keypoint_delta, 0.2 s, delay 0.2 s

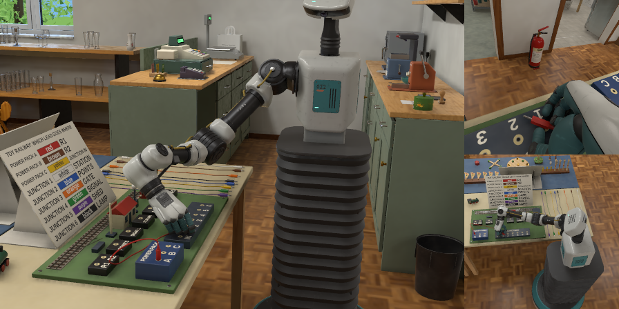R -113 624 1446, 35 91 24, 56 0 -83, 9, tips 18 30 106, 18 65 108, 7 43 74, -10 40 66, -22 39 60. Base. Camera 1416, 1 26 96, 100 -2 0

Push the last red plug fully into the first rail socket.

R499501500504500496497500506t499504500i500495500m500500499r500500500l500500500
